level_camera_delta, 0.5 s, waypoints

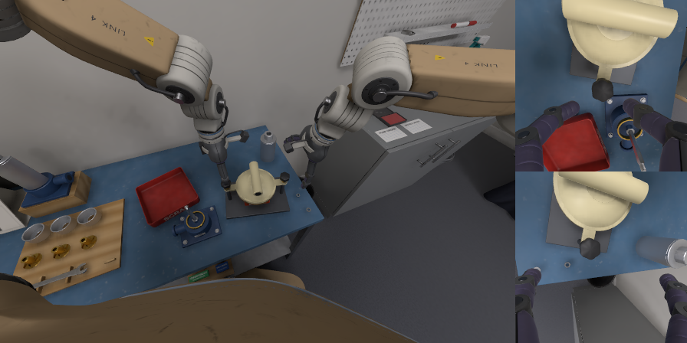R 114 410 340, -20 95 26, -29 -31 91, 126, tips 0 -74 146, 0 74 147. L -105 428 313, 0 100 0, 35 0 -94, 47, tips 0 32 146, 0 -32 146. Base. Head 7 53. Camera 602, 0 80 60, 100 0 0

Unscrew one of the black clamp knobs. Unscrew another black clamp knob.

R475497500508494491500t500500500 L500500500500500500501t500500500i500499501
